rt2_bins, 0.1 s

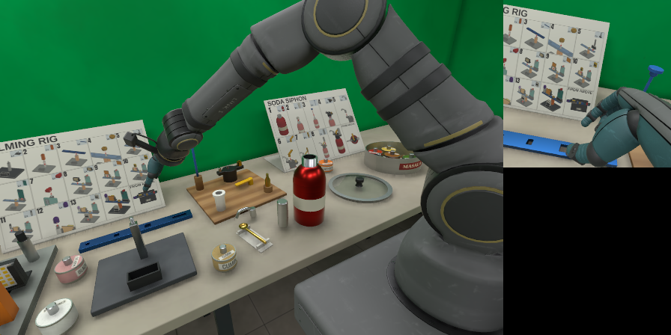R 539 362 162, 14 56 -81, 97 -25 0, 17, tips 12 19 104, 13 59 105, 6 37 62. Base. Camera -58 337 415, 84 -36 -40, -42 -90 -8

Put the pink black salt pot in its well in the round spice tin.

0 124 147 128 127 128 140 201 128 128 128 128 128 128 128 128 128 128 128 128
